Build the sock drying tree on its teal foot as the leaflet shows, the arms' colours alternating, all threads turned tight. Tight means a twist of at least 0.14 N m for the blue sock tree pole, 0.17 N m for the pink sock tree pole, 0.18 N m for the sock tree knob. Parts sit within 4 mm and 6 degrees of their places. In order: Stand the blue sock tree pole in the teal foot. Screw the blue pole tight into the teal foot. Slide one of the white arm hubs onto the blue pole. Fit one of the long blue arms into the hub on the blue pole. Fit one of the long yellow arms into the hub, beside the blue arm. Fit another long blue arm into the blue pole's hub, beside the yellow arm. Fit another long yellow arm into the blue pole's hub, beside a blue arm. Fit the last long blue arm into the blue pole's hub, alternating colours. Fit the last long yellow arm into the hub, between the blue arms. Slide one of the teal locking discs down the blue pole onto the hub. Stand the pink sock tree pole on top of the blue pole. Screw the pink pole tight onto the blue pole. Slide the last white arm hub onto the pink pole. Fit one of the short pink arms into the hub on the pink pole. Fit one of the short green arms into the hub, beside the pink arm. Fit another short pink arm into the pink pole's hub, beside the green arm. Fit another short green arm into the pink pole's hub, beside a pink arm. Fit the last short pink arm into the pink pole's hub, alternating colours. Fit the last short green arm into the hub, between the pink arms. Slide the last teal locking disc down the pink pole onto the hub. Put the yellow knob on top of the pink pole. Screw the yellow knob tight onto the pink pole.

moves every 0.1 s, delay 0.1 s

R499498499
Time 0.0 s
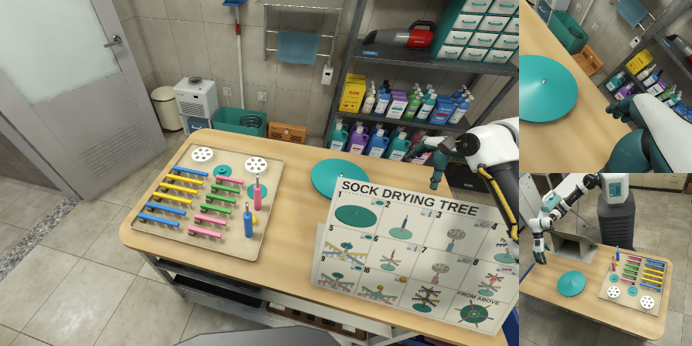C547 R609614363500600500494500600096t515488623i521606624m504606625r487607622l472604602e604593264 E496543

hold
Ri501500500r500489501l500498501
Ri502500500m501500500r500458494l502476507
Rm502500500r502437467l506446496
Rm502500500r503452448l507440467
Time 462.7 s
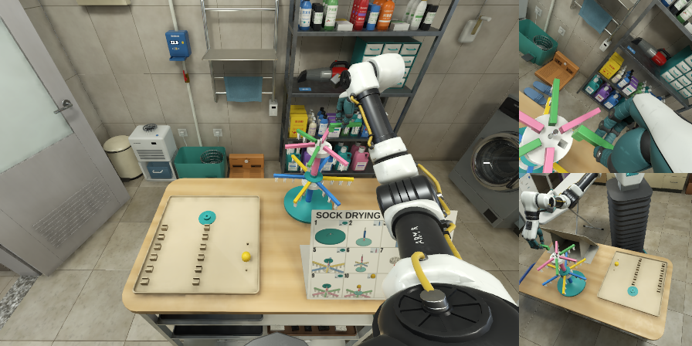C542 R563596419499600499495501600006t514535624i523556626m505556625r490543556l478542551e567585324 E470542

R500523498
R499510499
hold
hold
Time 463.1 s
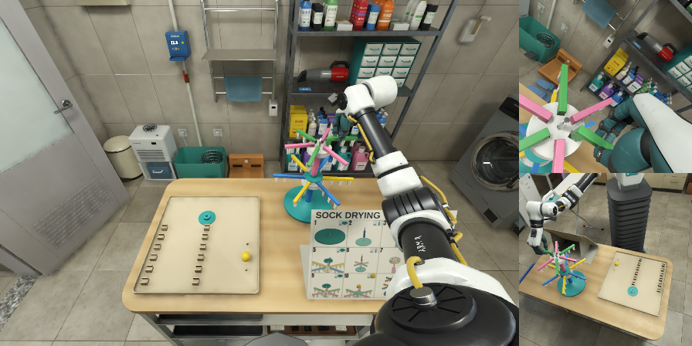C542 R563607418498600498495502600006t514535624i523556626m505556625r490543556l478542551e570589320 E470542

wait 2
R500498498
R500499498501501500500
R500501498501502499500
R500502498501503498500
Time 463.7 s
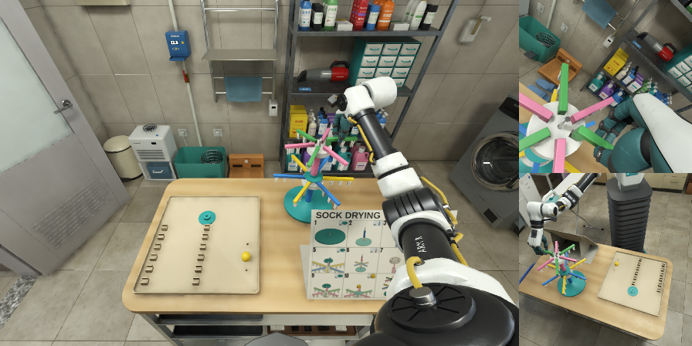C542 R563607418498600498496501600006t514535624i523556626m505556625r490543556l478542551e570589320 E470542

R499503498
R498503498
R498503498
hold
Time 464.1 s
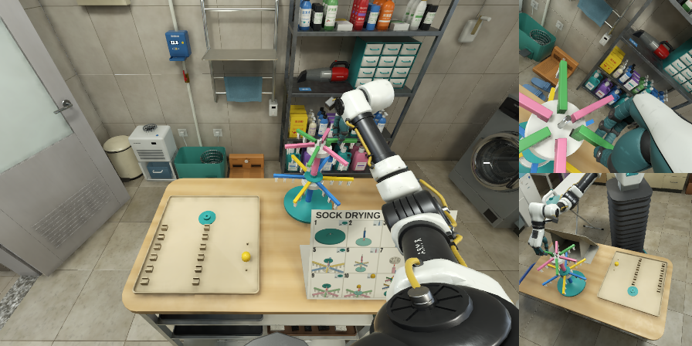C542 R563609418499600499498501600006t514535624i523556625m505556625r490543556l478542551e570591319 E470542

R500501499
R500499499
hold
hold
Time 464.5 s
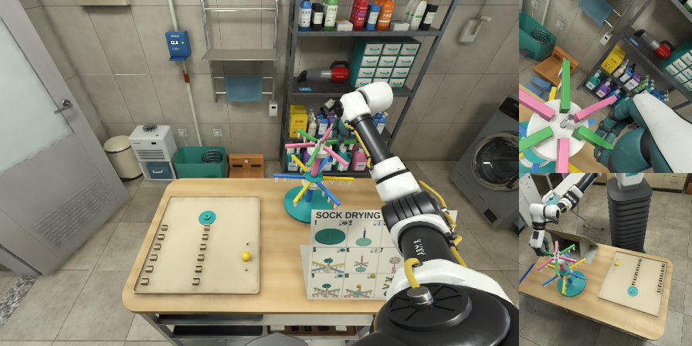C542 R563610418499600499498501600006t514535624i523556625m505556625r490543556l478542551e570591319 E470542

hold
hold
R500498497
hold
R500497497
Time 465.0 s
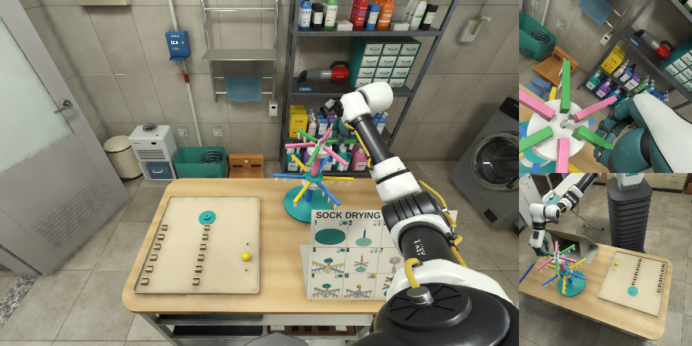C542 R563610418499600499498501600006t514535624i523556626m505556625r490543556l478542551e570591319 E470542

Rt502522491m500489493
hold
hold
hold
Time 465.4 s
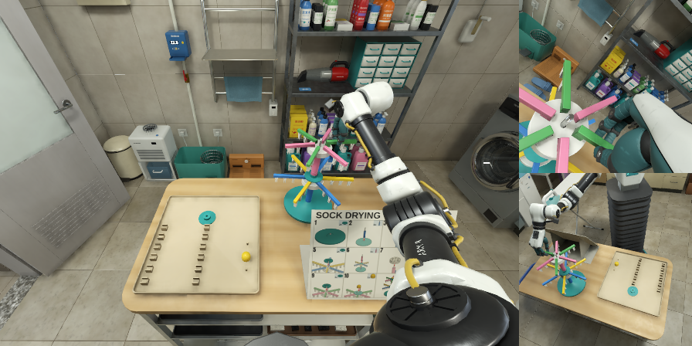C542 R563610418499600499498501600006t514535624i523556626m505556624r490543556l478542551e571591319 E470542

hold
R500502498
R500505498
R500507498
R499505499
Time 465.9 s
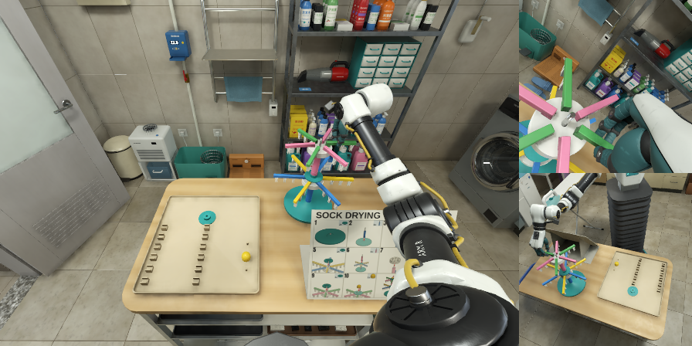C542 R563612418499600499498501600006t514535624i523556626m505556624r490543556l478542551e571591318 E470542

hold
hold
hold
hold
hold
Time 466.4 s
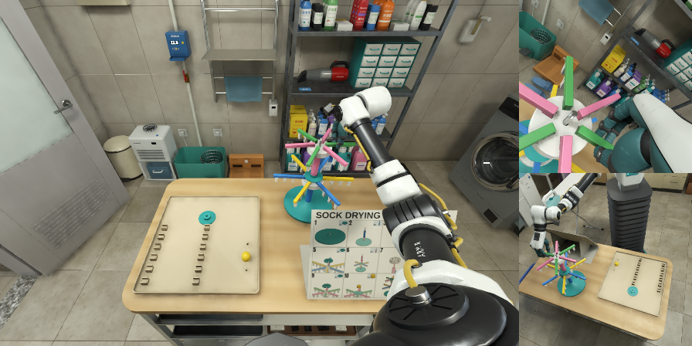C542 R563613418499600499498501600006t514535624i523556625m505556624r490543556l478542551e571592318 E470542

Rt502519493i498488495m500490495
Rt501508498i499495498m500496498
Rt500499500i500501500m500501500
Rt500497500i500503500m500503500
Rt500496500i500505500m500504500
Rt500487500i500512500m500514500r500498503l501498502
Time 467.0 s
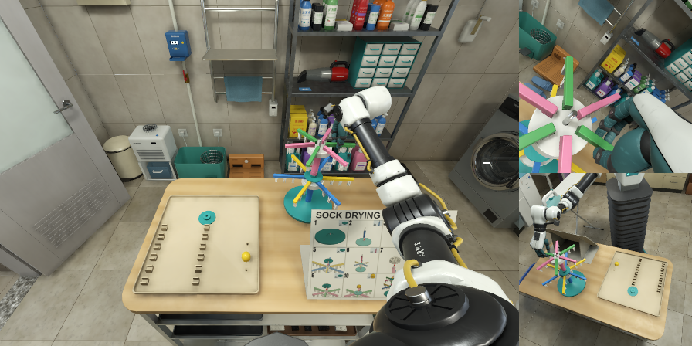C542 R563613418499600499498501600011t514532624i523558626m505558625r490543556l478542551e570592318 E470542

Ri500514500r500497504l501497503
Rt501492500m501509501r500498506l500498505
Ri501504500m501504501
R500498498l500500503
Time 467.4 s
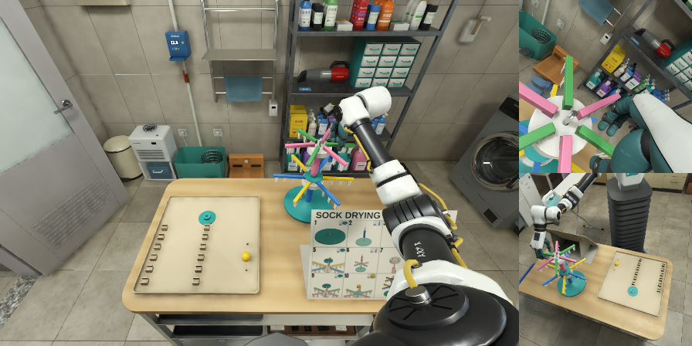C542 R563613418499600499498501600036t514521624i523572626m506572625r490540560l479539554e570592318 E470542

Rr500500502
Rr500500502l501500502
Rr500500502
Rr500500502l500500502
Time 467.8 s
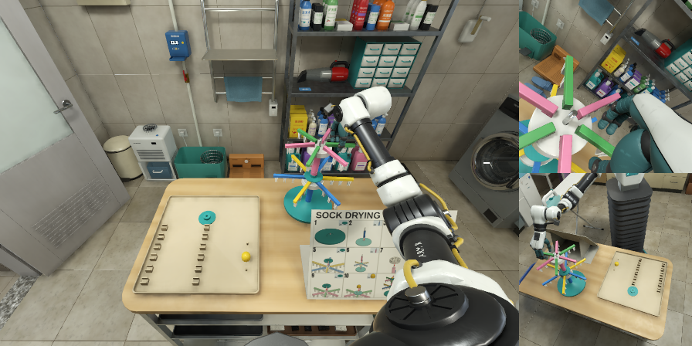C542 R563613418499600499498501600038t515520624i524573626m506573626r490540565l479539559e571592318 E470542

hold
R499494498r500500501l500500501
R499489498
R499477499
R498465498
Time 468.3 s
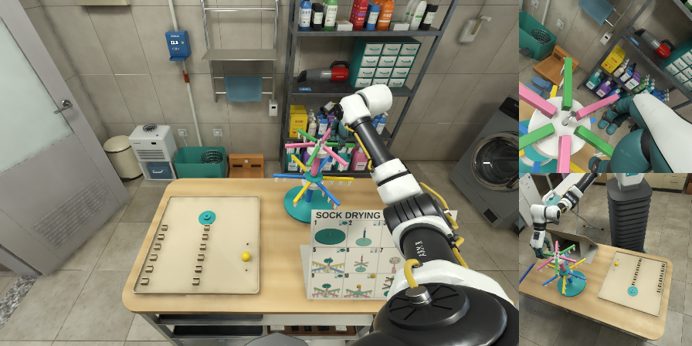C542 R563611418499600499498501600038t515520624i524573626m506573626r490540566l478539560e571591318 E470542

R489460492500502500500
R476464483500504499500
R463471476500506499500
R457478472500506500500
